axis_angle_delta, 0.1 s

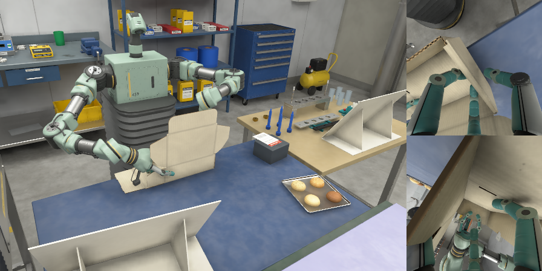R 561 -87 48, 7 86 -51, -100 10 2, 78, tips 0 -48 146, 40 23 146, -41 24 147. L 525 109 56, 1 0 -100, 2 100 0, 30, tips 0 29 144, 17 -10 145, -17 -10 145. Base. Camera 1527 -531 764, -75 47 -47, 51 86 4

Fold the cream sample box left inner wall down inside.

right position: -0.2 -0.1 -1.9; rotation: -0.17 -0.93 0.33 0.5; gripper: 10.7; thumb: 0.0 0.5 0.0; index: 4.7 1.0 -1.0; middle: 0.0 0.0 0.0
left position: 0.0 -1.4 3.8; rotation: -1.00 0.05 -0.01 3.9; gripper: 5.4; thumb: 0.0 0.3 0.2; index: 1.3 -0.7 0.1; middle: -1.3 -0.7 0.1
base: 0.0 0.0 0.0
